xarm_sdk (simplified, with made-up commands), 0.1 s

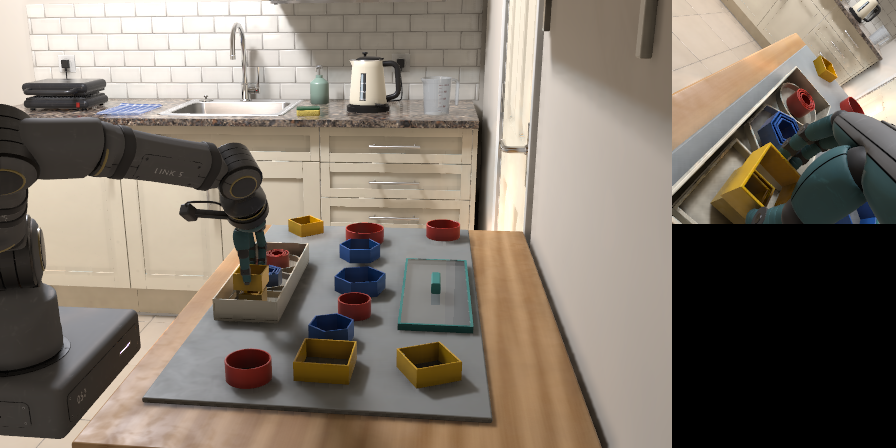R 383 159 75, 1 0 -100, 1 100 0, 43, tips 13 11 105, 18 66 105, 4 66 105. Base. Camera 668 -943 487, -13 95 -28, 99 13 -1
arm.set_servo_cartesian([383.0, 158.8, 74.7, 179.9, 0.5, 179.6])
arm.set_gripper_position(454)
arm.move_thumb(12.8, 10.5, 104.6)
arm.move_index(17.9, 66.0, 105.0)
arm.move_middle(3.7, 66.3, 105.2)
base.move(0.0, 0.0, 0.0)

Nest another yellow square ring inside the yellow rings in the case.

arm.set_servo_cartesian([383.8, 161.3, 68.3, 179.4, 0.9, 180.6])
arm.set_gripper_position(297)
arm.move_thumb(12.9, 19.3, 104.2)
arm.move_index(17.8, 61.4, 104.4)
arm.move_middle(3.7, 62.7, 104.6)
